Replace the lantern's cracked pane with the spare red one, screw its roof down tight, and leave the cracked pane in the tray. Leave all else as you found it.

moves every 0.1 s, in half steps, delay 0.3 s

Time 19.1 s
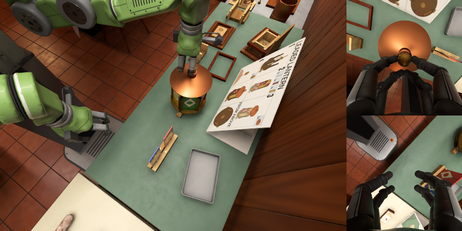C565 R436624294507599512596490526047t518468647i518531647m482531647r482469647e359590288 L509614350500600500481500402023t518520646i518481646m482494646r482505646e435569366

L498496490500444500500
L499496484500404500500t501484494i500525490m500522488r500478488
L503496481500386500500t501486495i500522491m500519490r500481490
L507496482500380498500t501483494i500524490m500522488r500478488e513510492
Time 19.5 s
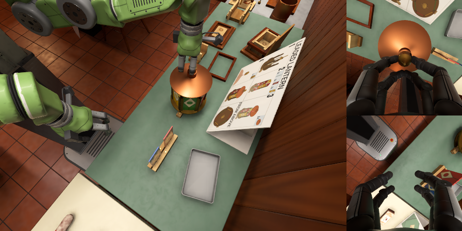C565 R435624294507599512596490526047t518468647i518531647m482531647r482469647e359590288 L509614349500600500498500400022t518519646i518482646m482495645r482505645e436570365

L510498486502378498500t500482492i500528487m500525485r500475485e513500492
L512498490500378500500t500481492i500529486m500526484r500474484e515496493
Re502498500 L515496493500380500500e519502494
Re502496500 L516496497500380498500e519504494
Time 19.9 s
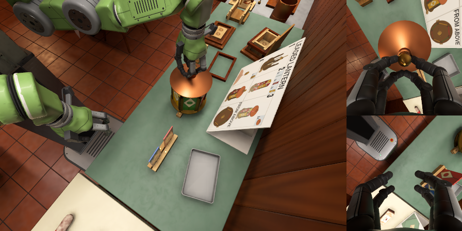C565 R435624294507599512596490525047t518468647i518531647m482531647r482469647e359590288 L510614345500600500575501434022t519519646i518481646m482495645r482505645e438572363

Re502496500 L514498501502378498500e518502497
L513498506502380500500
L512496510500380500500e518502501
L511496514500378498500e513496504
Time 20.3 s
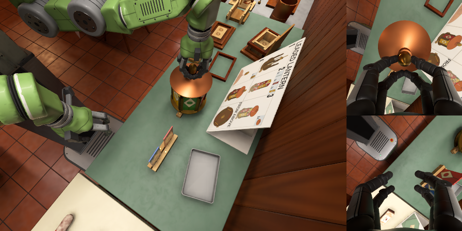C565 R436624294507599512596490525047t518468647i518531647m482531647r482469647e359589288 L514614344500600500599500517022t518519646i518482646m482495645r482505645e442573362

L507498517500378498500e509498504
L503496518500378500500e507500505
L497496519500380500500e505500507
L495498519500380500500e499500506
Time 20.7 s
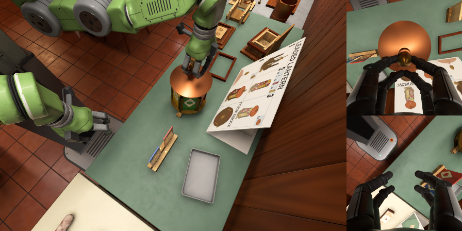C565 R436624294507599512596490525047t518468647i518531647m482531647r482469647e359589288 L518614346500600500549500587022t518519646i518482646m482495645r482505645e445573363

L489498518502380500500e495500507
L485496517502378500500e493498507
L482496514500378500500e489500506
Re504508499 L480498512500380500500e487496507
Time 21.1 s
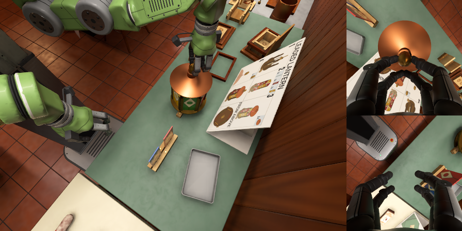C565 R436624294506599512596491526047t518468647i518531647m482531647r482469647e359589288 L518614351500600500463500593022t518519646i518481646m482495645r482505645e445573365

L477498506500380500500e485496505
L476496502500380500500e484500503
L475498499500380500500e486510501
L479498494500390500500t500486495i500521492m500519490r500481490
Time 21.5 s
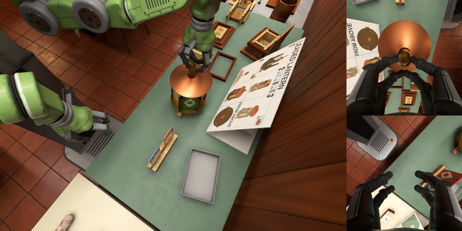C565 R436624295507599512596490526047t518468647i518531647m482531647r482469647e359590288 L515614353500600501404500528022t518519646i518482646m482495645r482505645e442573366

L485496495500432500500t500496499i500506499m500506498r500494498
L493498497500476500500t500501500i500499500m500499500r500501500
Lt500501500m500499500r500501500
L498498498500512500500t500502499i500499499m500499499r500501499
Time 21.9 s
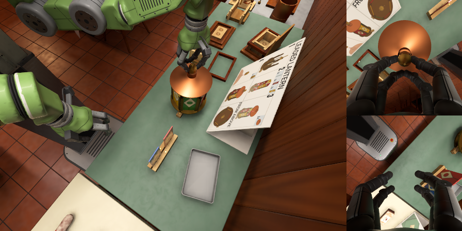C565 R435624294507599512596490526047t518468647i518531647m482531647r482469647e359590288 L512614353500600501410500457023t518520646i518481647m482495646r482505646e439575366

L504498501500554500500t500502499i500498499m500498499r500502499
L511498502498594500500t500506500i500494500m500492500r500508500
L514498501500610500500t500506501i500493500m500485501r500515501
L514498497500614500500t500503501i500496500m500485501r500515501
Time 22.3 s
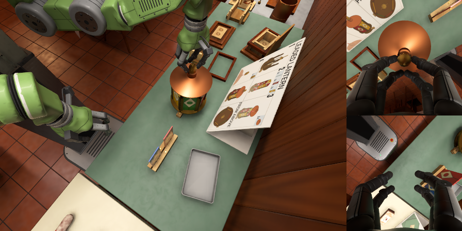C565 R435624294507599512596490525047t518468647i518531647m482531647r482469647e359590288 L512614353500600501404500471028t518522646i518478646m482492645r482508646e440575366

L513498493500614500500t500499500i500501500e511470496
L513496492500614500500t500498500i500502500r500506500
L510498488500614500500
L505500485500614500500m500499500e511498492
